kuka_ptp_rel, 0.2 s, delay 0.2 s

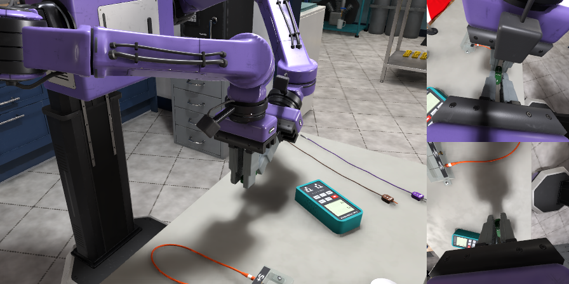R joints 102 39 74 89 69 98 109, 556 -178 895, 1 0 -100, -100 1 -1, 15. L joints 116 -3 36 73 46 -42 88, 556 -137 902, 0 -80 -60, -100 0 0, 15. Torso joints 687. Camera 819 -672 1267, -49 73 -47, 83 56 0

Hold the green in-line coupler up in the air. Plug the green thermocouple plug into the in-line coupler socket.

R: PTP_REL {A1 0.75, A2 -0.41, A3 -1.03, A4 -0.24, A5 -0.78, A6 1.05, A7 -0.56}
R: GRIP(0.1)
L: PTP_REL {A1 -0.02, A2 0.07, A3 0.01, A4 0.03, A5 0.00, A6 -0.03, A7 -0.05}
L: GRIP(0.0)
